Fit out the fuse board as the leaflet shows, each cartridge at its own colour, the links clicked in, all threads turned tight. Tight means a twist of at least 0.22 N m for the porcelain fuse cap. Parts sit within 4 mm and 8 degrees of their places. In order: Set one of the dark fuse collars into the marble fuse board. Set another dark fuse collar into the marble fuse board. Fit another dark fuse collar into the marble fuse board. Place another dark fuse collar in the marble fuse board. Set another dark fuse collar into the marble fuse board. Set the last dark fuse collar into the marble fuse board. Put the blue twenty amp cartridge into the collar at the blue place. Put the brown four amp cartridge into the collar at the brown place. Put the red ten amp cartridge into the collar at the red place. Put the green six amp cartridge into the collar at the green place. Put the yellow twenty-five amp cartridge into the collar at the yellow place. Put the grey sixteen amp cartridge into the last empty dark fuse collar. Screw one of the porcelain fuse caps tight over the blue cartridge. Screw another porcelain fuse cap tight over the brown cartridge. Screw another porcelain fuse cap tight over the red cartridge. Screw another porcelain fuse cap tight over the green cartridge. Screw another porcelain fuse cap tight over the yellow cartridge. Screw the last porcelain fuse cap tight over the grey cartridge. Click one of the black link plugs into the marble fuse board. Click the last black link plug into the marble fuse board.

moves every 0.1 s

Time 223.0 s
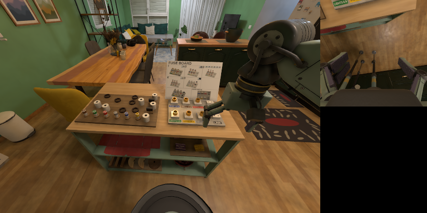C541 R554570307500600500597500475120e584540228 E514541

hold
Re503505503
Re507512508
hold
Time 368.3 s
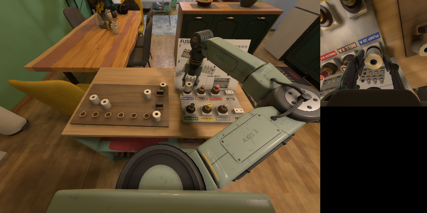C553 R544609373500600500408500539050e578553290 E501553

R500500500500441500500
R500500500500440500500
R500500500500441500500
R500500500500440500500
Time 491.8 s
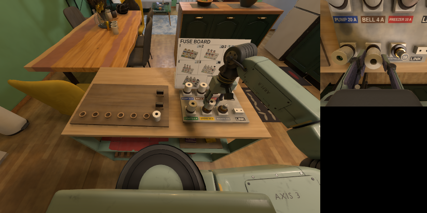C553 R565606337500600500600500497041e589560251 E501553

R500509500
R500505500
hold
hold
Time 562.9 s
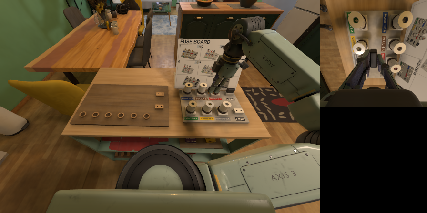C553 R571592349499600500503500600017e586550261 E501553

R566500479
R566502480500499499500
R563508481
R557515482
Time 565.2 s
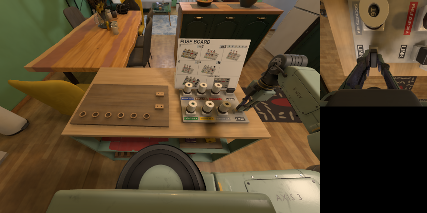C553 R610613336500600500502500600017e589560249 E501553

hold
hold
R500506500
R500509500
R500511500
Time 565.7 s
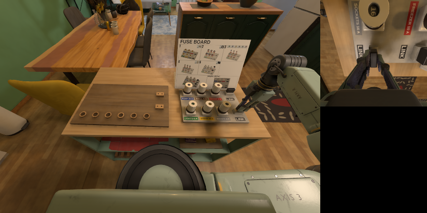C553 R610614336501600500502500600017e589561249 E501553

R500513500
R500514500
R500516500
R500516500
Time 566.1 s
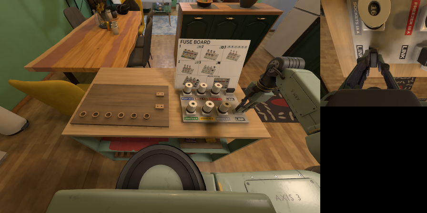C553 R611615337501600501502499600017e590562249 E501553

hold
hold
R500513500
R500511500
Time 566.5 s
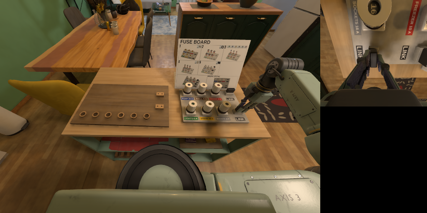C553 R611616336501600501502499600017e590562249 E501553

R500508500
R500504500
R500501500
R500498500
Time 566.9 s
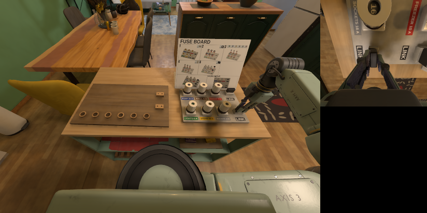C553 R610616336501600500502500600017e589562248 E501553

R500497500
hold
hold
R500497500500500501515
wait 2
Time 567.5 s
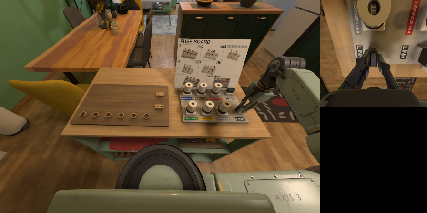C553 R610615336500600500502500600022e589561248 E501553

hold
hold
hold
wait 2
R500492500500500500528
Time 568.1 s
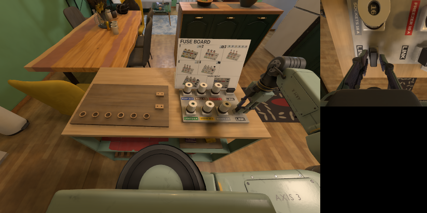C553 R610615336500600500502500600032e589561248 E501553

R500481499
R500464500500502499500
R499453499500506500500
R495447496500521500500e494473500
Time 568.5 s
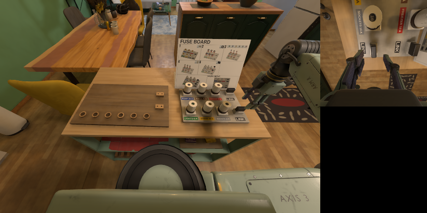C553 R610602336500600500506500600052e588555249 E501553

R489450491500538500500e493473495
R480459483500547500500
R472470478500547501500
R472482477499539501500
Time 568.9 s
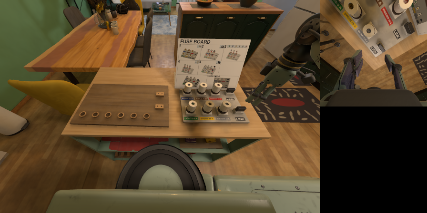C553 R603585330501600501561499579060e585543243 E501553

R476491480499528501500
R482497485499516501500
R488498490500507501500
R494499495
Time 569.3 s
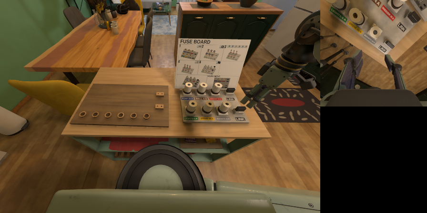C553 R594582323500600500581500559060e582539236 E501553

hold
R499501500
hold
hold
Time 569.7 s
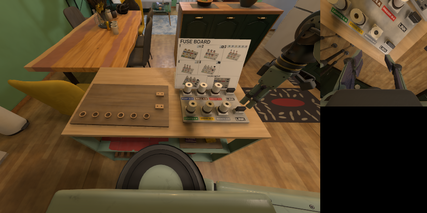C553 R594582323500600500581500559060e582539235 E501553

hold
hold
hold
hold
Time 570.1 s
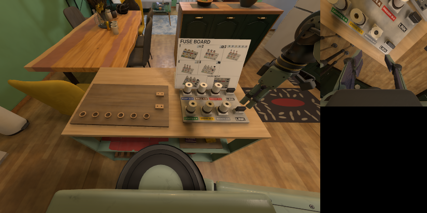C553 R594582323500600500581500559060e582539235 E501553

done
